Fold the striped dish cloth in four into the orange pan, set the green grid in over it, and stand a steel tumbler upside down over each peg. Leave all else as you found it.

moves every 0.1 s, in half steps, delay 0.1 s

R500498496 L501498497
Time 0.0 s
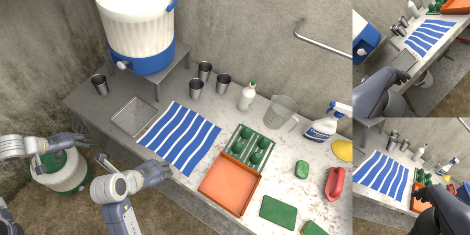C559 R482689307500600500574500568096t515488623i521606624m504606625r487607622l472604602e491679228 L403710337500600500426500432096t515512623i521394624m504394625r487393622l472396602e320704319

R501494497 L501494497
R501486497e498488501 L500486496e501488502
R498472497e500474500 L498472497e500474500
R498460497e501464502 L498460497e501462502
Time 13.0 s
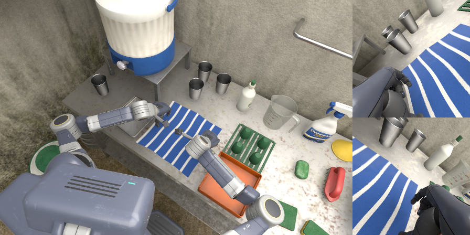C559 R537738359500600500559500581042t515508625i515586625m506544574r490540566l479539560e575695279 L489738393500600500441500419041t515492625i515415625m506456574r490460566l479461560e396698358

R498508501t500504500i500494501 L496506500t500495500i500506500e497496499
R495518503t500504500i500495500 L492516502
R491530505t500503500i500496500 L491530505t500496500i500505500
R490538506t500503500i500495500 L491540505i500505500
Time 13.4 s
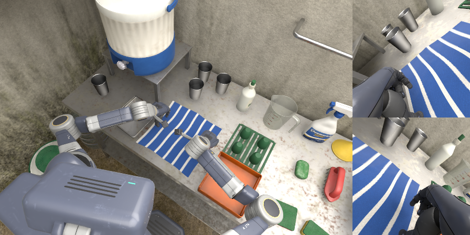C559 R536741360500600500559500581035t515512625i515580626m506544574r490540566l479539560e574696280 L488741393500600500441500419034t515487625i515420625m506456574r490460566l479461560e396698357

R493534504t500503500i500495500 L495536503t500497500i500505500
R496526498t500504500i500494500 L498526501t500496500i500504500
R501514497502502499500t500504500i500494500 L501512497t500496500i500504500
Rt500504500i500494500 Lt500496500i500504500
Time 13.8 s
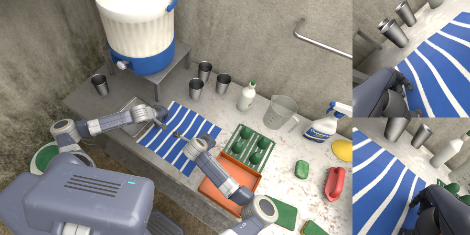C559 R535748361500600501559499581028t515515625i516573626m506544574r490540566l479539560e572700280 L487748394500600500441500419027t515483625i515426625m506456574r490460566l479461560e395702354

Rt500505500i500494500 Lt500495500i500504500
Rt500505500i500494500 Lt500495500i499504500
Rt500506500i500494500 Lt500495500i499504500
Rt500506500i500493500 Lt500495500i500504500
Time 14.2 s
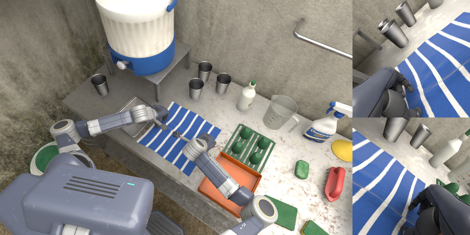C559 R535748361500600501559499580022t515519625i516567626m506544574r490540566l479539560e572700280 L487748394500600500441500419021t515479625i515430625m506457574r490460566l479461560e395702354

Rt500506500i500493500 Lt500495500i500505500
R500502496t500506500i500493500 L499500498t500495500i500505500
Rt500506500i501492500 Lt500494500i500505500
R501502497t500506499i501492499 L499498498t500494500i500505500
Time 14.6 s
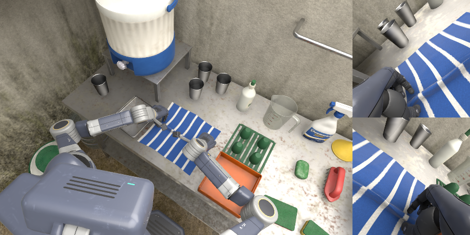C559 R535748361500600501559499580011t515525625i516559626m506544574r490540566l479539560e572700280 L487748394500600500441500419013t515474625i515435625m506457574r490460566l479461560e395702354

Rt500506500i501492499 Lt500495500i500505500
Rt500506500i501493499 Lt500494500i501505500
Ri501495499 Lt500494500i501505500
R501500497t500506500i501496499 Lt500494500i501505500
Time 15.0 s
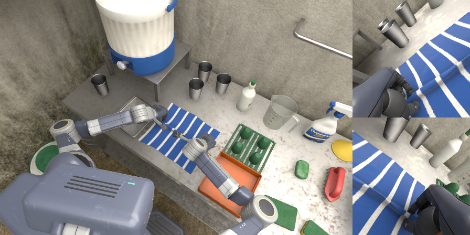C559 R535748361500600500559500580000t515532625i517550625m506544574r490540566l479539560e572700280 L487748394500600500441500419003t515467625i516441626m506457574r490460566l479461560e395702354

Rt500506499 Lt500494500i500505500
Rt500507499 Lt500494500i500506500
Rt500507499 Lt500494499i501506499
Rt500506498i500495498 Lt500492499i501506498
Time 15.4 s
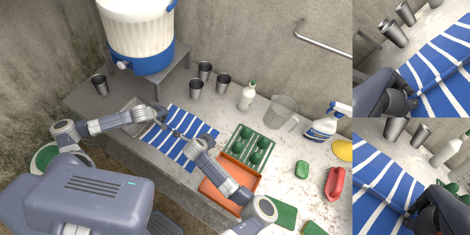C559 R535748361500600500559500580000t515535625i517550625m506544574r490540566l479539560e572700280 L487748394500600500441500419000t515461625i516446626m506457574r490460566l479461560e395702354

Rt501513496i502488495m500500498r500500498l500500498 Li501507498
R501500497t502519493i504481492m500500497r500500497 L502498499t500493497l500500499
R502490499t501518494i503482493m500500497r500500497l501500497 L502488499t501487495i502514496m500500497r500500497l500500498
R503476501t501516494i503484493m500500497r500500497 L503476501t501481493i503518493l500500497e503484512
